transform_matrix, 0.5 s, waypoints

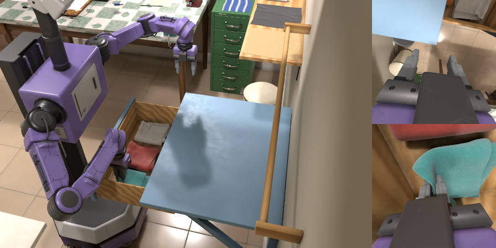R 271 -140 654, 0 -12 -99, 100 -1 0, 13. L 459 288 931, 0 0 -100, -100 2 0, 61. Base. Camera 808 -971 1865, -20 69 -70, 97 25 -3
right matrix: 0.010 1.000 0.000 0.271 0.992 -0.010 -0.125 -0.140 -0.125 0.001 -0.992 0.654; gripper: 0.013
left matrix: -0.015 -1.000 0.002 0.459 -1.000 0.015 0.001 0.288 -0.001 -0.002 -1.000 0.931; gripper: 0.061
base: 0.000 0.000 0.000

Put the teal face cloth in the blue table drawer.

right matrix: -0.010 0.988 -0.153 0.262 0.992 -0.010 -0.125 -0.140 -0.125 -0.153 -0.980 0.657; gripper: 0.030
